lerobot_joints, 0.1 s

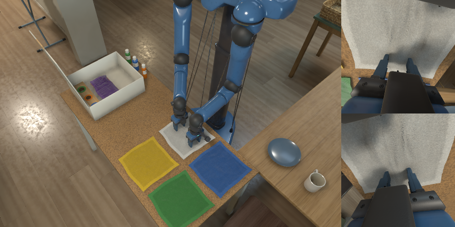R joints -48 14 76 0 -90 -40, 375 111 16, 0 1 -100, 100 -4 0, 48. L joints 7 -8 102 0 -93 -100, 380 254 16, 0 1 -100, -100 5 0, 51. Torso joints 736. Base. Camera 977 815 1408, -36 -47 -81, -78 63 -2
{"right_j1.pos": -47.8, "right_j2.pos": 13.6, "right_j3.pos": 76.3, "right_j4.pos": 0.2, "right_j5.pos": -89.5, "right_j6.pos": -39.8, "right_grip.pos": 51, "left_j1.pos": 7.1, "left_j2.pos": -8.4, "left_j3.pos": 102.0, "left_j4.pos": -0.4, "left_j5.pos": -93.4, "left_j6.pos": -99.7, "left_grip.pos": 54, "t1.pos": 736.4, "forward.pos": 0.0, "left.pos": 0.0, "turn_left.pos": 0.0}

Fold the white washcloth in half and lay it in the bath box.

{"right_j1.pos": -47.9, "right_j2.pos": 13.5, "right_j3.pos": 76.1, "right_j4.pos": 0.2, "right_j5.pos": -89.2, "right_j6.pos": -39.8, "right_grip.pos": 48, "left_j1.pos": 7.0, "left_j2.pos": -8.4, "left_j3.pos": 101.8, "left_j4.pos": -0.4, "left_j5.pos": -93.3, "left_j6.pos": -99.6, "left_grip.pos": 51, "t1.pos": 736.2, "forward.pos": 0.0, "left.pos": 0.1, "turn_left.pos": 0.0}
